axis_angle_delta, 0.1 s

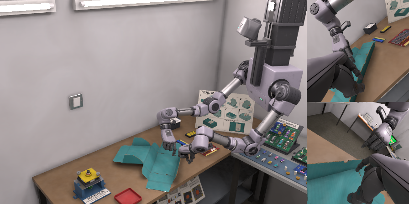R 604 -15 94, 12 4 -99, -26 96 1, 41, tips 15 8 125, 24 85 126, 5 43 74, -11 40 66, -27 37 59. L 530 127 116, -1 -11 -99, -38 92 -10, 4, tips 15 -28 124, 21 -50 125, 5 -44 74, -11 -40 66, -27 -37 59. Base. Camera 1016 1512 1119, -18 -90 -40, -98 19 2

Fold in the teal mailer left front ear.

right position: 0.1 0.1 0.0; rotation: -0.32 0.86 -0.39 0.1; gripper: 4.1; thumb: 0.0 0.0 0.0; index: 0.0 0.0 0.0; middle: 0.0 0.0 0.0; ring: 0.0 0.0 0.0; little: 0.0 0.0 0.0
left position: 0.1 0.1 0.0; rotation: -0.58 -0.73 0.37 0.1; gripper: 0.1; thumb: 0.0 -0.4 0.0; index: 0.0 0.0 0.0; middle: 0.0 0.0 0.1; ring: 0.0 0.0 0.1; little: 0.0 0.0 0.1
base: 1.6 5.6 -5.9
